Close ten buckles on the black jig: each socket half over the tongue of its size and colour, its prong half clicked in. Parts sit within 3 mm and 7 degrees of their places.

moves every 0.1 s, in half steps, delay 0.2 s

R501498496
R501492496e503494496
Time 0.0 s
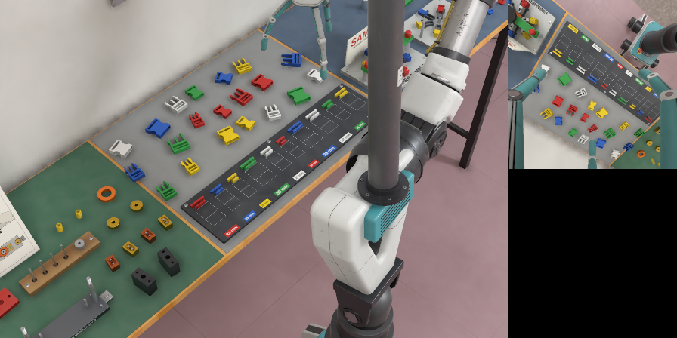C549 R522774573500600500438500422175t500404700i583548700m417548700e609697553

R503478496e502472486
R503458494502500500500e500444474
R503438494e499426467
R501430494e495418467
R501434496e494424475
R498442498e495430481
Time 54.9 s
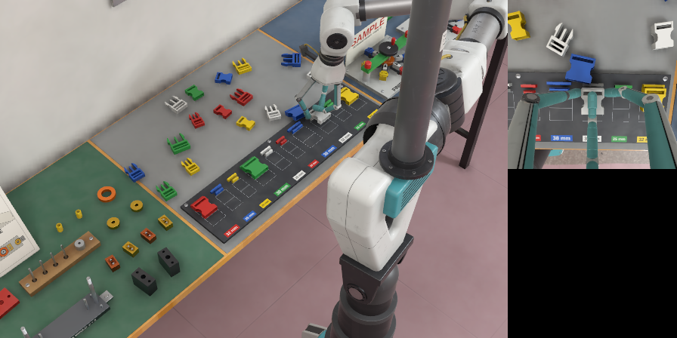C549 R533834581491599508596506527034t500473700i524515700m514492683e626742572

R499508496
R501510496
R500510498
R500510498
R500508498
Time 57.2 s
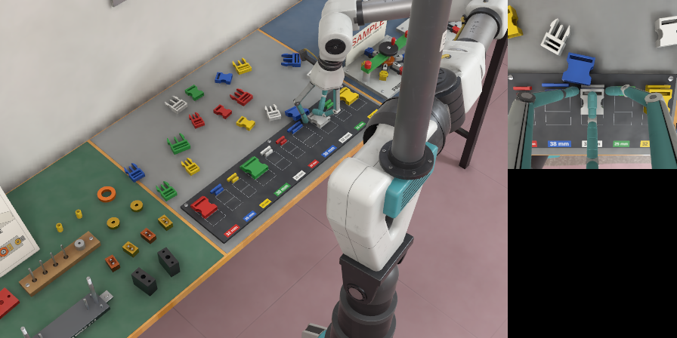C549 R533838581493599509596505526042t500466699i529517700m514492683e624743573

R449452533500482500500
R417466555500476500500e432508537
R397480568500472500500
R388490577502472500500
R386494579502472502500
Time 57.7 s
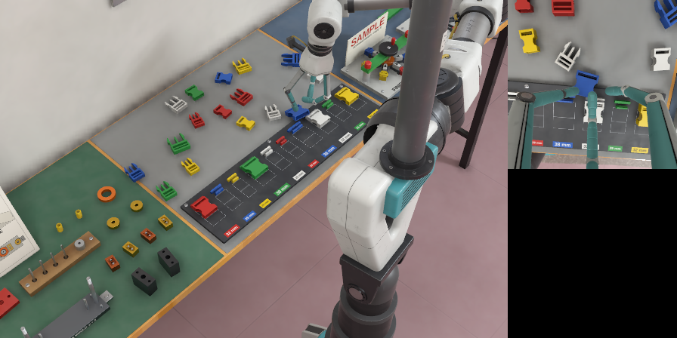C549 R524831587492599507593505536042t500466699i528516700m514492683e620743575

R385496581502474502500
R383498580502474502500
R384498578502474500500
R384496578502472502500
R384496578502472502500e377510513
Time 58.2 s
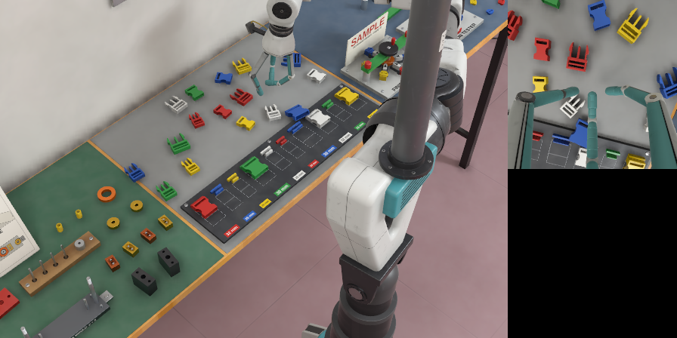C549 R501830603490599505585506553042t500466699i528516700m514492683e598746583

R388498577502472502500
R397502570502472500500
R413508560502474500500
R435516543502478502500
R458520528502482502500
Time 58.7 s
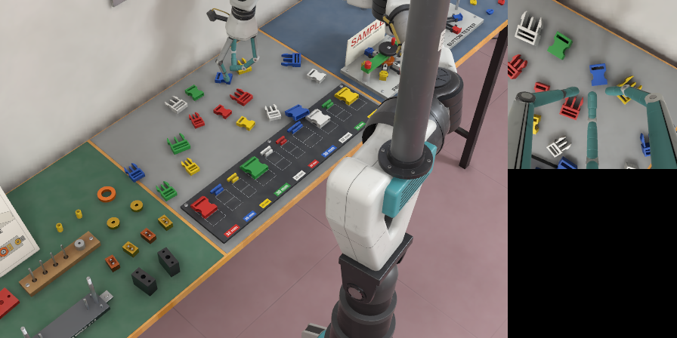C549 R478830619489599503573506568042t500466699i528516700m514492683e572749586

R480516513
R491508505
hold
hold
R501496496502500500500
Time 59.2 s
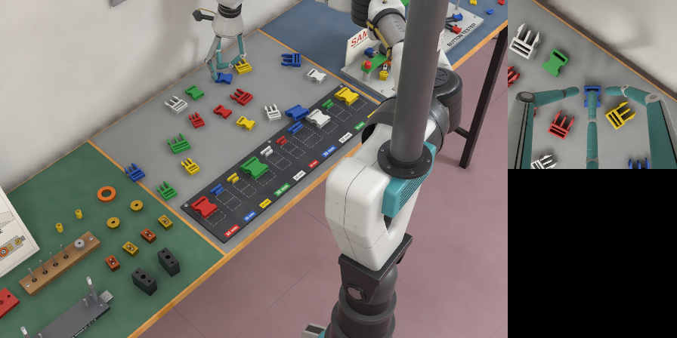C549 R471834624488599502566506575042t500466699i528516700m514492683e560751584

hold
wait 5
R503496496
hold
hold
hold
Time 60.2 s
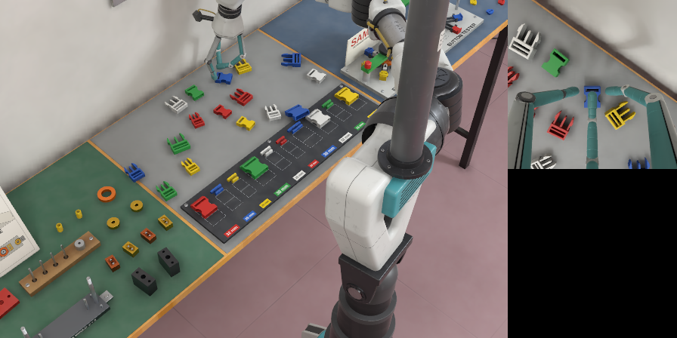C549 R471834624488599503566506575042t500466699i528516700m514492683e560751584

R500506498
R498516498
R498522498
R499524496
R501520496
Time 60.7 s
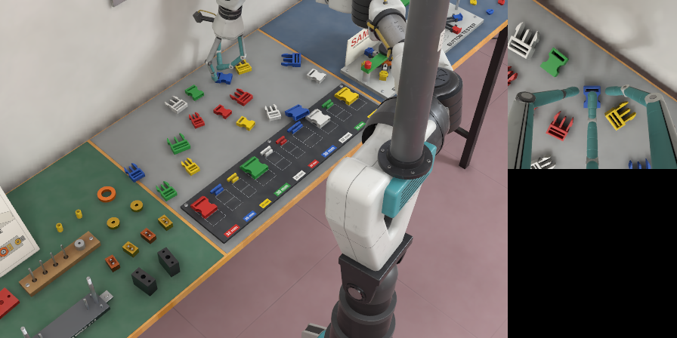C549 R471835624488599503566506575042t500466699i528516700m514492683e560752584

R501516496
R500508498500500500500
hold
hold
hold
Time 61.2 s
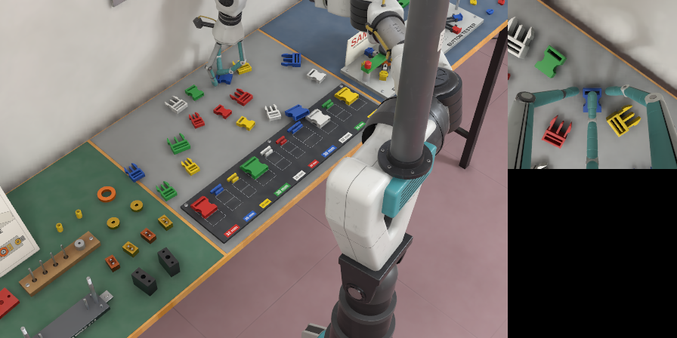C549 R470839624488599503566506575042t500466699i528516700m514492683e560754584

Rt500512500i491495500
hold
hold
Rt500503500i496497500
Rt500504500i494495499
Rt500505499i492492498
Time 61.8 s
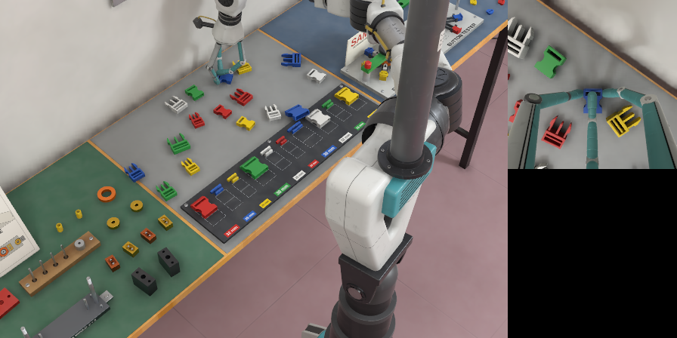C549 R470839624488599503566506575031t500476700i522514700m514492683e559754584

Rt500506499i490491497
Rt500508498i489489496
Rt500509498i489488496
hold
hold
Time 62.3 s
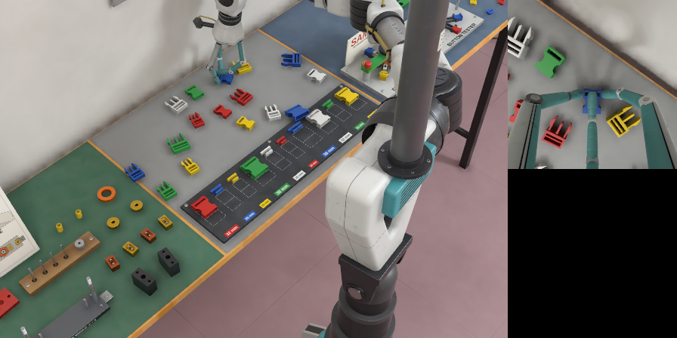C549 R470839624488599503566506575029t500477700i519513700m514492683e559754584

R501480496
R501462490500502500500
R499444462500508500500
R500442427500514500500
R500456389500518500500
R501474367500518500500
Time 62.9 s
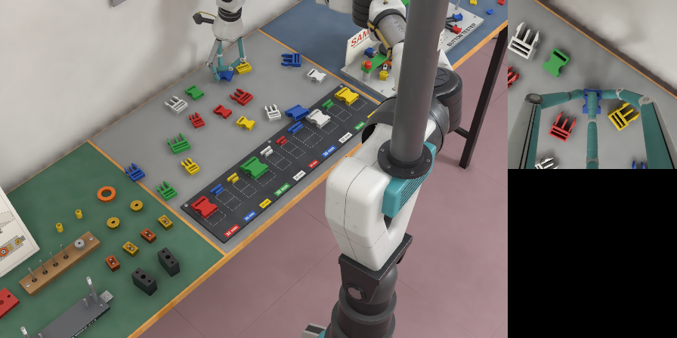C549 R470834621488599503567506574029t500477700i519513700m514492683e561752584

R501488353500520500500
R500496346498520500500
R500498344498520500500e506496501
R502498345498520500500
R502496347498520500500
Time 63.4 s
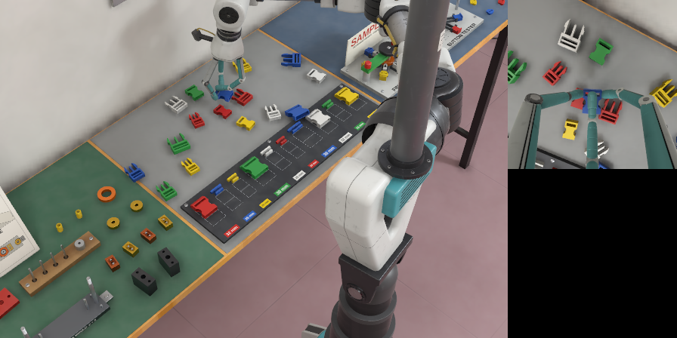C549 R471830595488599505577506564029t500477700i519513700m514492683e568749585

R502498345498520498500
R500496346498520498500
R500498344500520500500
R500498344500520500500
R502498345500520500500
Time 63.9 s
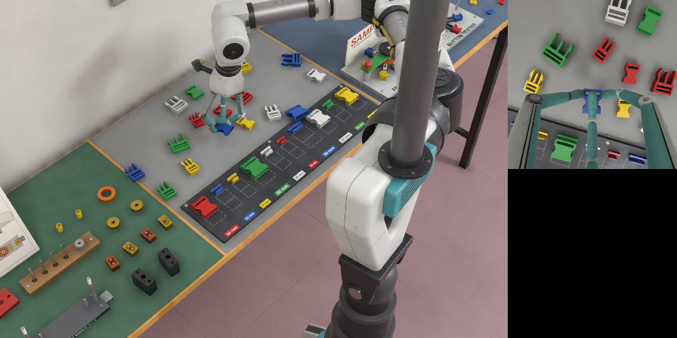C549 R471830564489599506585506553029t500477700i519513700m514492683e564749585

R502498347498520500500
R501498351498520500500e422510481
R500500361498520500500
R499506379498518500500
R501516409498516498500
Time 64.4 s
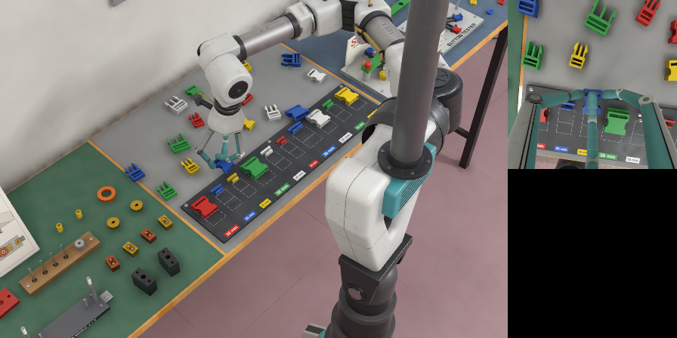C549 R471830534490599507591506540029t500477700i519513700m514492683e551752582

R502522442498512500500
R502518470500508500500
hold
R501502494
hold
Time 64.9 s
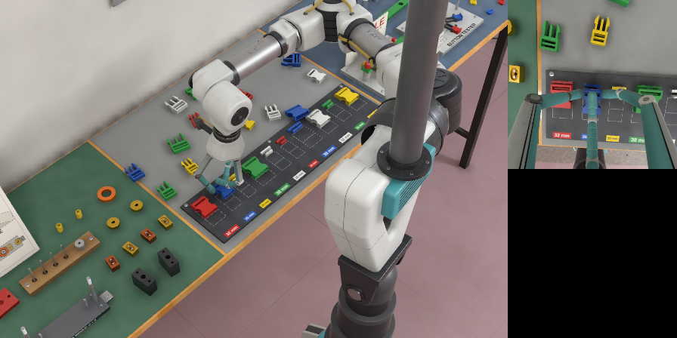C549 R472833519491599508595506532029t500477700i519513700m514492683e539755578

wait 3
R500500498
hold
hold
R498500498
R498504498502500500500
R498508498
R498510498
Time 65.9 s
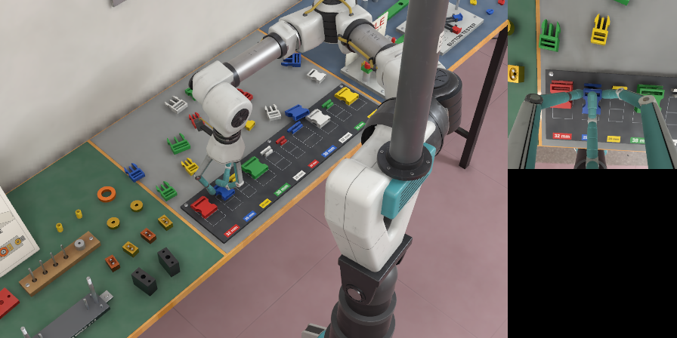C549 R472834519491599508595506531029t500477700i519513700m514492683e539755578

R500510498
R500510498
R500510498
R500510498
R500508498
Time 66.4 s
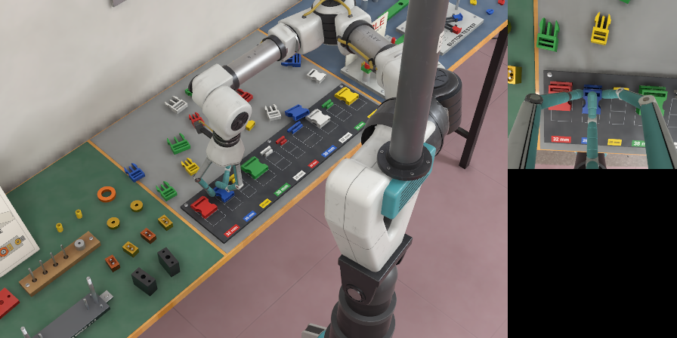C549 R471836519491599509595506531029t500477700i519513700m514492683e538756577

hold
hold
Rt500491500i505503500
Rt500487499i509505500
Rt500487499i512507500
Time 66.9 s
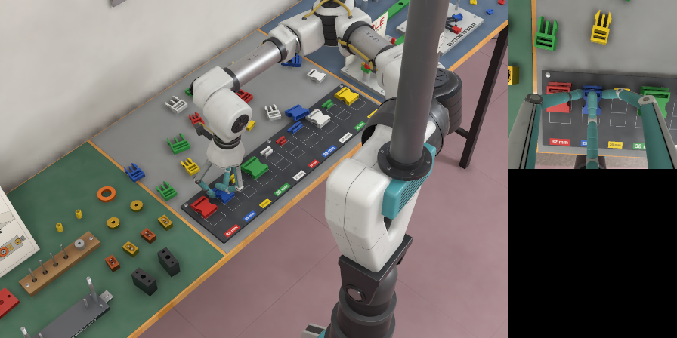C549 R471838519491599509595506531029t500477700i519513700m514492683e538757577

Rt500495500
Rt500501501i504503500
R499498496t500505502i497499501
Rt500509502i491496501
Rt500506501i489494501
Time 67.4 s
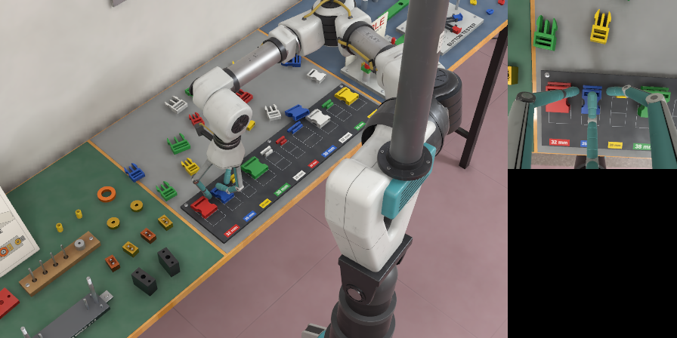C549 R471838519491599509595506531043t500467700i529519700m514492683e538757577

Rt500504499i488492500
Rt500500498i491493499
Rt500497498i494495498
Rt500495499i499498498
Rt500496500i503501497
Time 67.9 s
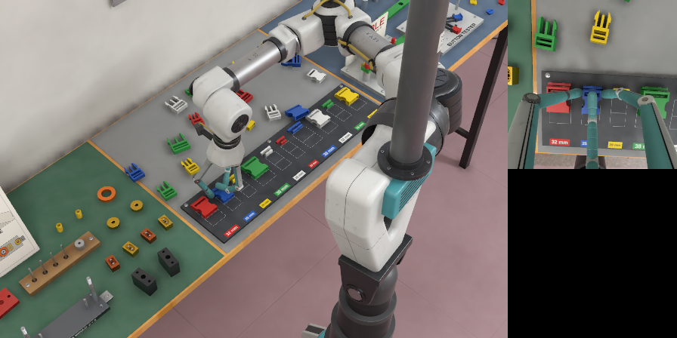C549 R471838520491599509595506531031t500473700i519512701m514492683e538757577

Rt500499500i506503497
R500498498t500501501i509505499
R502498500i505503501
R504498501t500501500i501500502
Rt500502499i497498501
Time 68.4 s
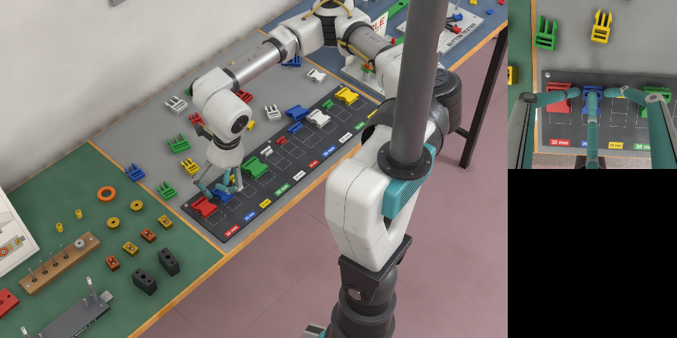C549 R471838519491599509595506531039t500470700i526516698m514492683e538757577

Rt500502500
hold
R500498498t500499500
Ri500499501
R500496498
R500480498
R499464506i501500500
R491454533502502500500t500501500
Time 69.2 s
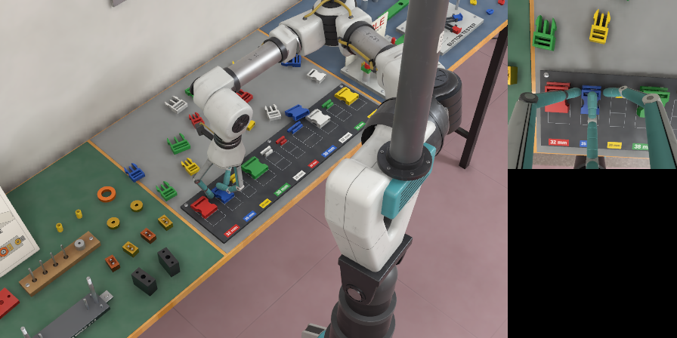C549 R472838520491599509595506531036t500470699i524515700m514492683e539757577

R484454568502504502500
R477468604502506502500
R472482627502506502500
R470492637502506500500
R470496641502506500500
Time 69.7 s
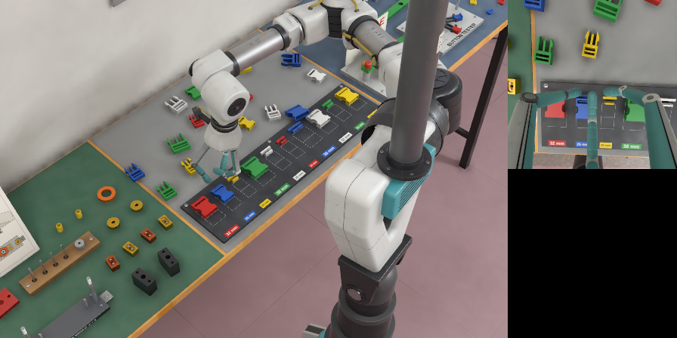C549 R470831529490599509595506530036t500471699i525514700m514492683e543753580

R469496643502506502500
R469498643502506502500
R467498643504506503500e523488507
R469498643504506503500
R467496643504506503500
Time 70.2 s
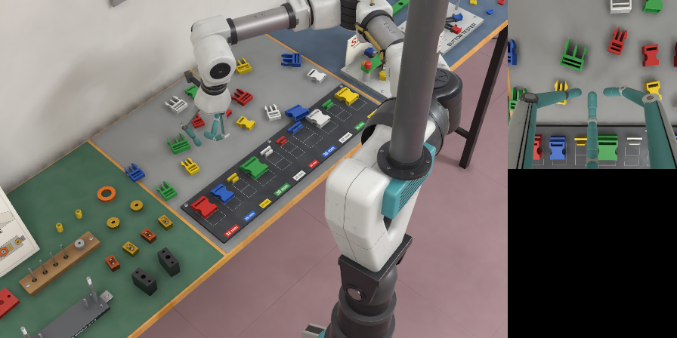C549 R463830557490599510596507526036t500471699i525514700m514492683e552751583

R467496643504506503500
R468496641504506503500
R468498637504506503500
R474502628504506503500
R476508610
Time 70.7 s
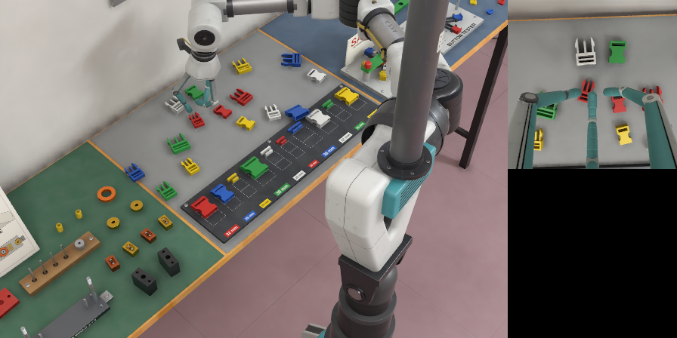C549 R456830587490599512597508522036t500471699i525514700m514492683e552750583

R482516580504504503500
R488522553
R494518527
R499508510502502500500
hold
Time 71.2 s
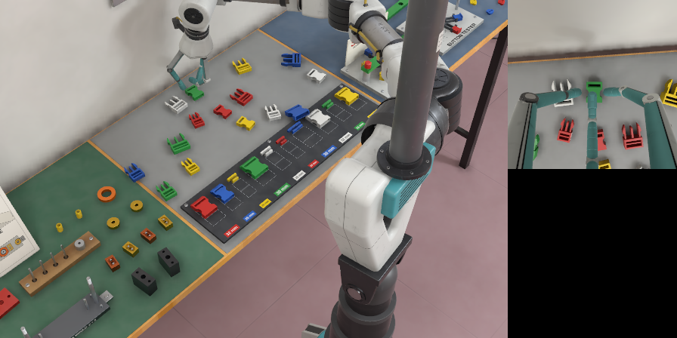C549 R451832608489599513598508519036t500471699i525515700m514492683e546751581

R501498496
hold
hold
R501506496
R499514496500500502500
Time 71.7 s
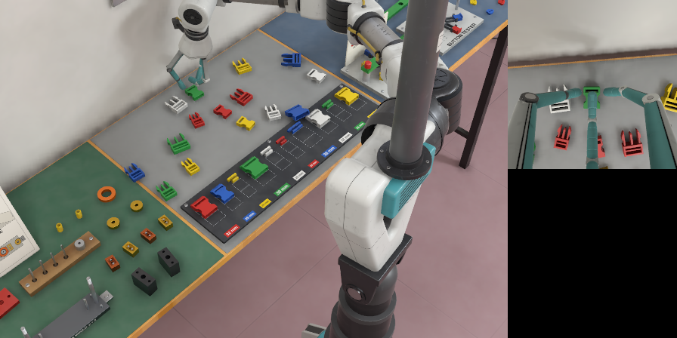C549 R451834610489598514598508518036t500471699i525515700m514492683e546752581

R499522496
R498524498
R500520498
R500516498
hold
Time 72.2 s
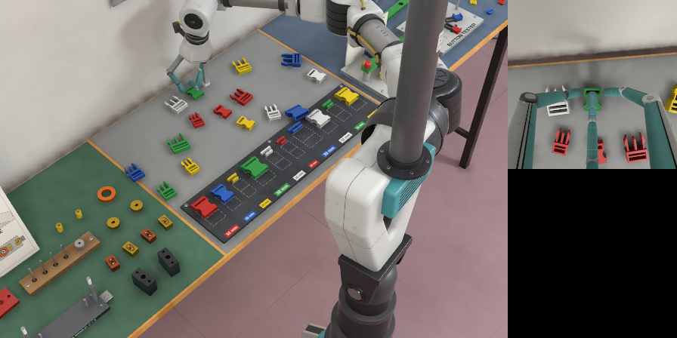C549 R451838610488598513598509518036t500471699i525515700m514492683e546753581

R501504496
hold
hold
hold
Rt500507500i494497500
hold
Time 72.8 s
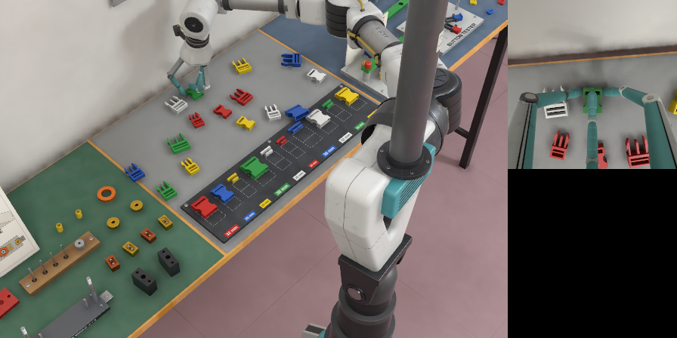C549 R451840610488598513598509518036t500471699i525515700m514492683e545754580

Rt500505500i495497500
Rt500503500i495496499
Rt500505500i493494498
Rt500506499i491492497
Rt500507499i490491497
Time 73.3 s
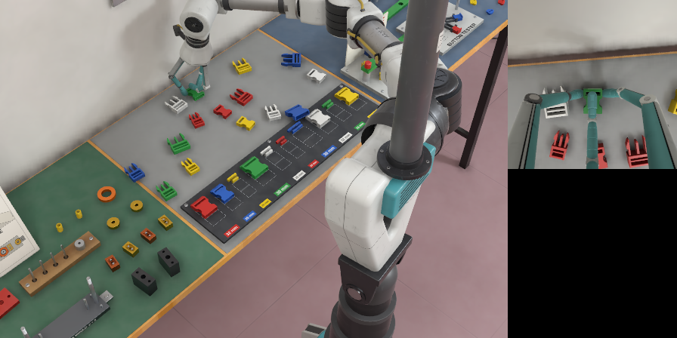C549 R451840610488598513598509518030t500476700i521513700m514492683e546754580

Rt500508498i490489496
Rt500509497i490487495
hold
hold
hold
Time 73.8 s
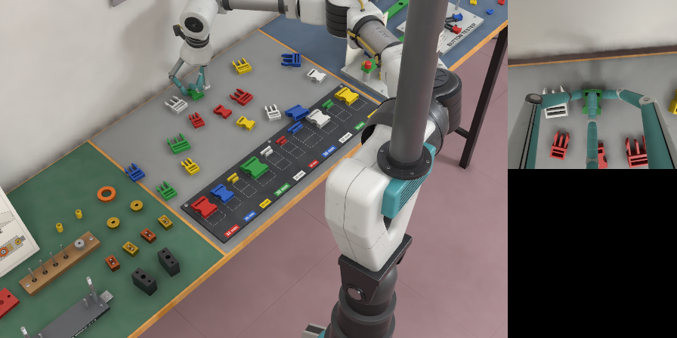C549 R451840610488598513598509518028t500477700i519513699m514492683e546754580

R500480498
R505462497
R527444492500498500500
R555440486500496500500
R590452481500496500500
R615470474500496500500
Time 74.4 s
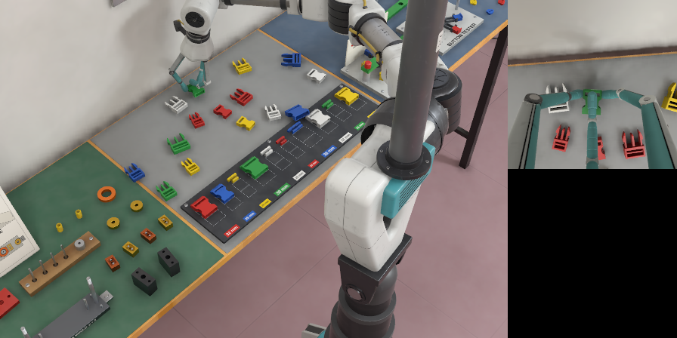C549 R452835609488598513598509519028t500477700i519513699m514492683e547753581

R632488470500494498500
R638494467
R638496467498494498500
R638496467
R638496467498494500500
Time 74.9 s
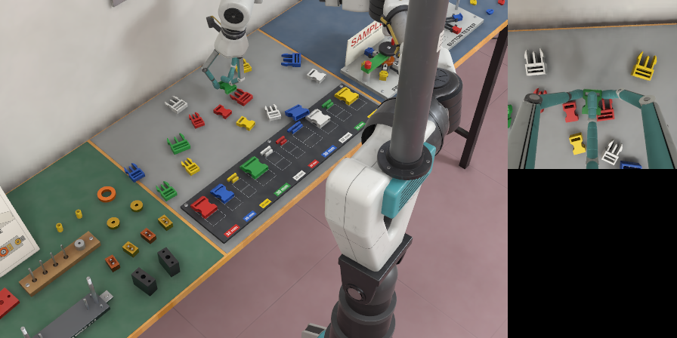C549 R476830605488598514597509522028t500477700i519513699m514492683e570749586

R638496467e639482477
R638498467500494500500e638478469
R638496467498494498500
R638498467498494498500
R638496469
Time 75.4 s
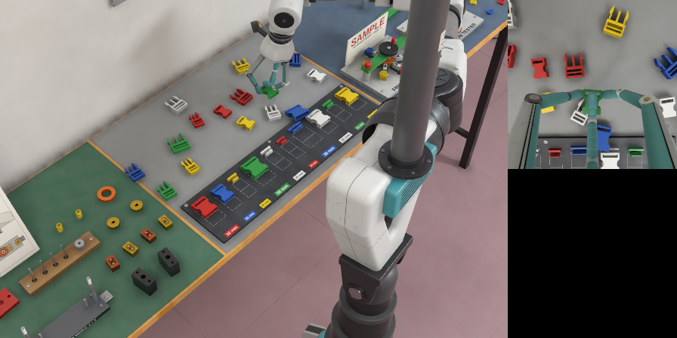C549 R504830599487598513596510526028t500477700i519513699m514492683e599746583

R636496469500496500500
R632496468500494500500
R621502471
R603508474498494498500
R573518482
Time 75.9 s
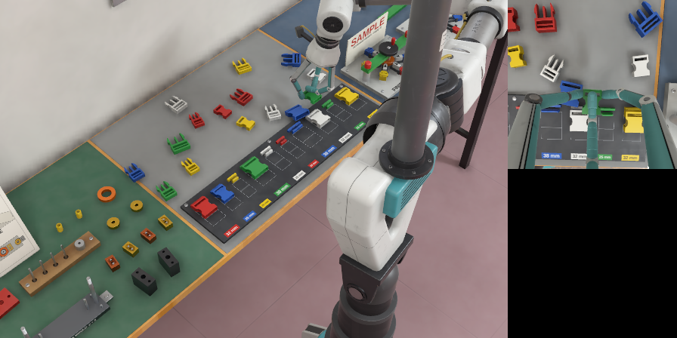C549 R531830594486598513595509529028t500477700i519513699m514492683e625741572

R544524488
R521520493
R509510495500498500500
hold
hold
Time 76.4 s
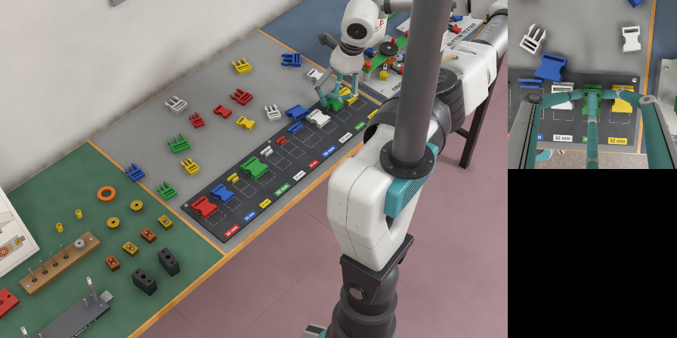C549 R544834591487599511595509531028t500477700i519513699m514492683e637738564

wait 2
R500500498
R500506498
R498510498
R498510498
R498510498
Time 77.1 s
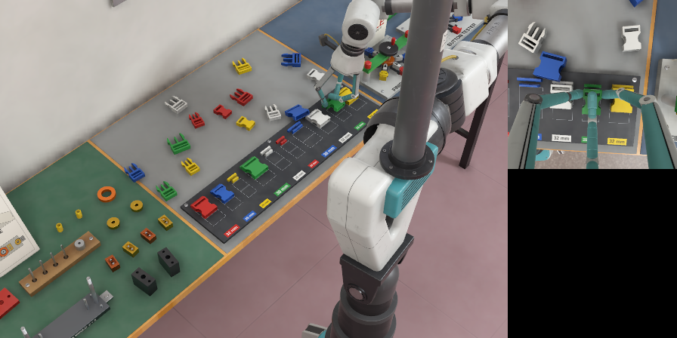C549 R544834591487598512594509532028t500477700i519513699m514492683e637738564

R500510498
R500510498
R500510498
R501508496
hold
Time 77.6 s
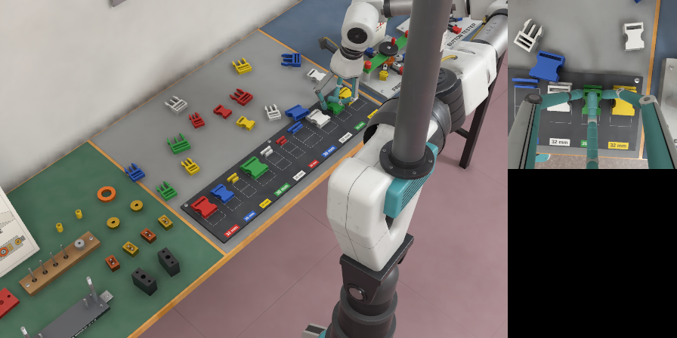C549 R544837591487598512594509532028t500477700i519513699m514492683e636738564

hold
Rt500493500i505502500
Rt500487499i508505500
Rt500487499i510507500
R498498498t500494500i510507500
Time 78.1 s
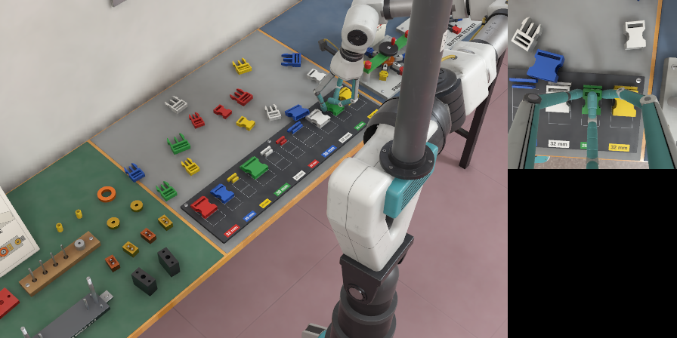C549 R544838591487598512594509532032t500473699i521513699m514492683e636738564

Rt500501501i505504500
Rt500505502i500502501
Rt500507503i495500503
Rt500505501i491497503
Ri490494501
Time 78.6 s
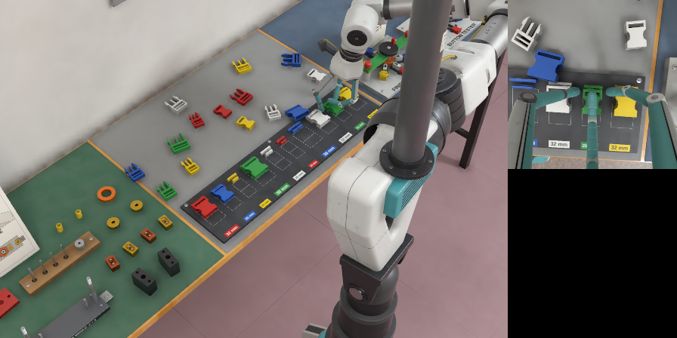C549 R544838591487598512594509532040t500469700i527518699m514492683e636738565

R501502496500500500500t500500498i488492498
Rt500498499i488491496
Rt500497499i494495496
Ri500498496
Ri504501497
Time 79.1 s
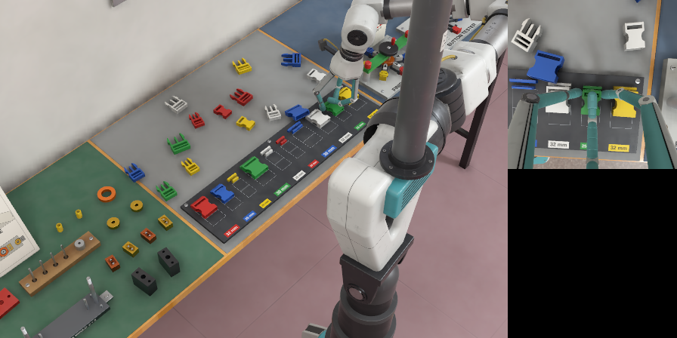C549 R544838591487598512594509532031t500472700i518513699m514492683e636738564

R501498496i507503498
R502498498t500499500i508505501
R504498501t500498501i503503503
Rt500498501i498500502
Ri495498501
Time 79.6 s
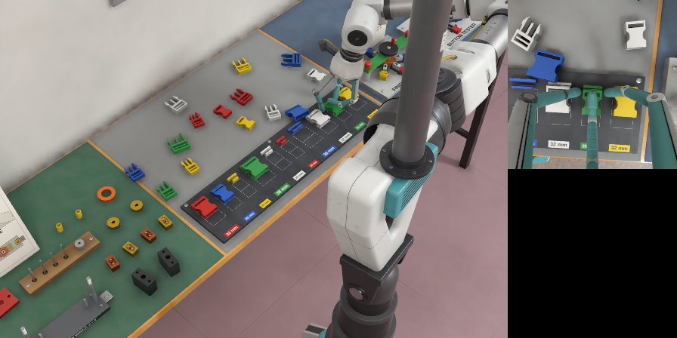C549 R544838591487598512594509532039t500470699i527516697m514492683e636738564

Rt500500501i495498501
R500498498t500502500i498499501
Rt500503499
R500496498t500504498
R498480498t500501499
R497464504500498500500t500499500i500501500
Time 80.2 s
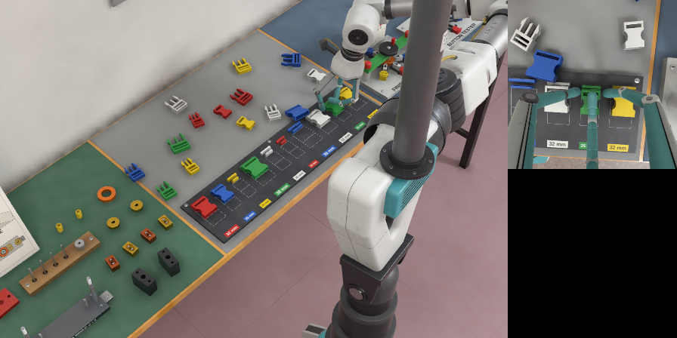C549 R544838592487598512594509532035t500470700i522515699m514492683e636738564

R497464506t500498501
Ri501500500
Ri502499500
Rt500501500
Ri502500500
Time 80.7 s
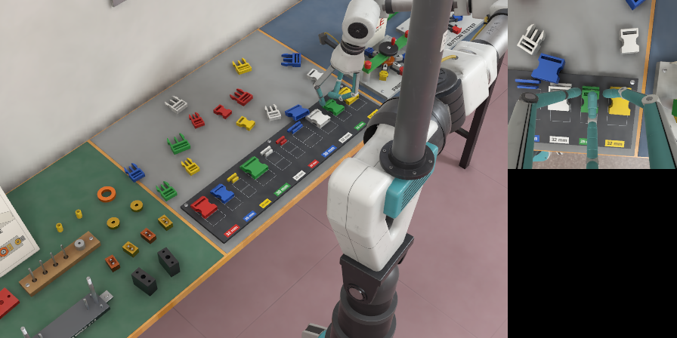C549 R544834593486598512594509533036t500470700i522515699m514492683e637738564

R500488500
R497476504
R490472531500498498500
R481478564498496498500
R470488599497494495500
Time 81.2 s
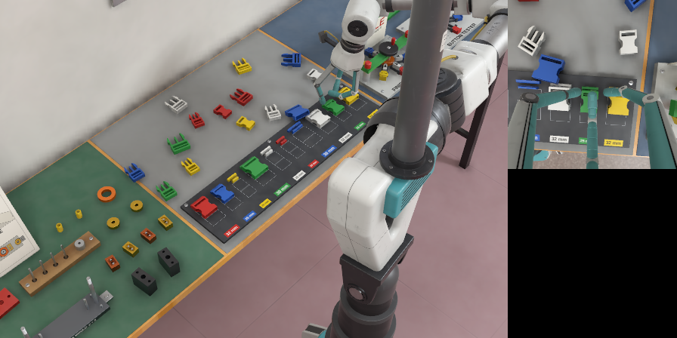C549 R544832593487598512594509533036t500471700i525515700m514492683e637737564

R465496620497492495500
R463500620497492495500
R466506610499492496500
R474514585499492496500
R482520558
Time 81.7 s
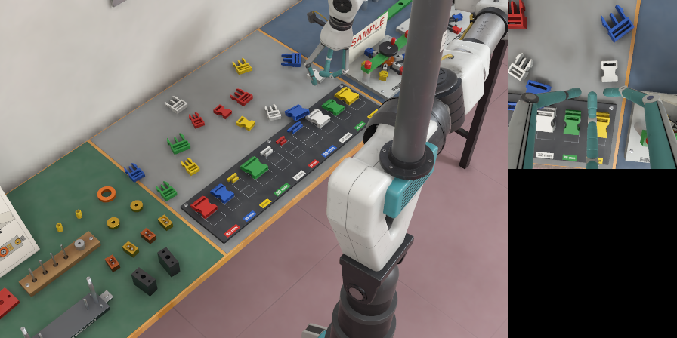C549 R539830611489599509593507536036t500471700i525515700m514492683e627741571

R491518531500496498500
hold
R500502502
hold
hold
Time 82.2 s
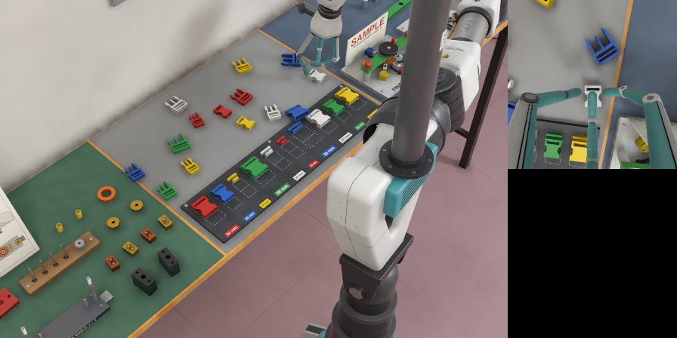C549 R535834624490599507592506540036t500471700i525515700m514492683e619744576

R498506498
R498514500
R500522500502500500500
R500522498
R501518496
R501514496
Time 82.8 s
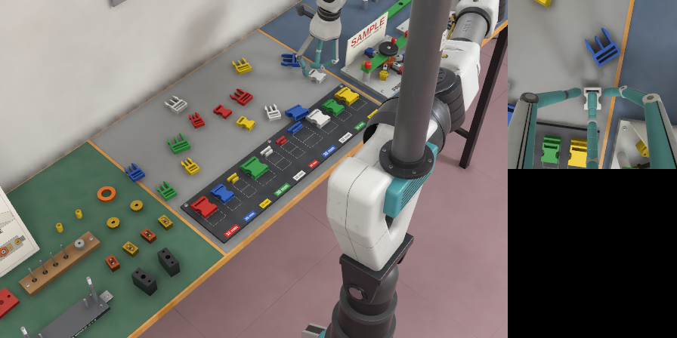C549 R535836624490599507591506540036t500471700i525515700m514492683e618745576

hold
R500504498
hold
hold
hold
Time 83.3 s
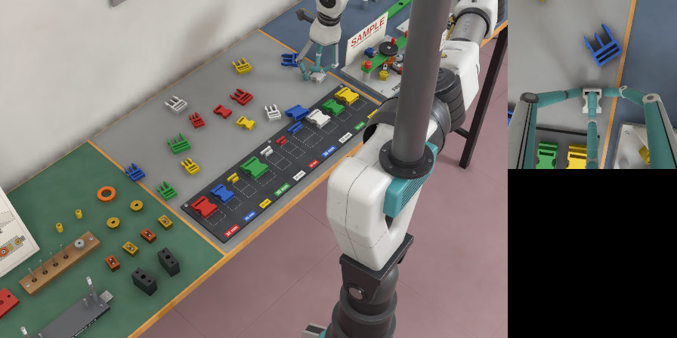C549 R535839624490599508591506540036t500471700i525515700m514492683e618745576

Rt500507500i494496500
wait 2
Rt500504499i496497499
Rt500506499i494495499
Rt500508498i493493498
Rt500508498i492491498
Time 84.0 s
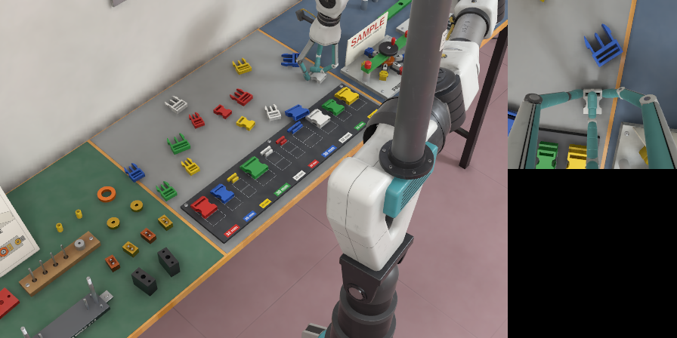C549 R535840624490599508591506540030t500476700i521513700m514492683e618745576

Rt500509497i491489496
Ri490487496
hold
hold
R501480496
R499464492500502500500
